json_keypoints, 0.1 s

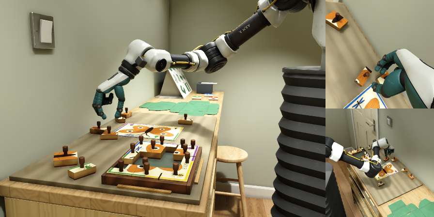R 443 -560 88, 0 1 -100, 85 -52 -1, 26, tips 15 26 124, 24 67 125, 6 68 125, -10 41 66, -22 39 60. Base. Camera 970 163 277, -72 -67 -19, -68 73 1
{"arm": {"points": [442.9, -560.9, 207.6, 422.9, -547.9, 87.7, 462.4, -572.1, 87.5], "thumb": [14.7, 26.1, 124.3], "index": [23.6, 67.0, 125.0], "middle": [6.1, 67.7, 124.7], "ring": [-9.8, 40.6, 65.8], "little": [-21.6, 39.4, 59.6]}, "base": [0.0, 0.0, 0.000]}

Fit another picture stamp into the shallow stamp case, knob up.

{"arm": {"points": [443.3, -601.3, 202.7, 426.7, -584.1, 82.9, 458.4, -618.2, 82.6], "thumb": [14.8, 25.3, 124.3], "index": [23.4, 67.8, 124.9], "ring": [-9.8, 40.4, 65.0], "little": [-21.3, 39.2, 59.1]}}
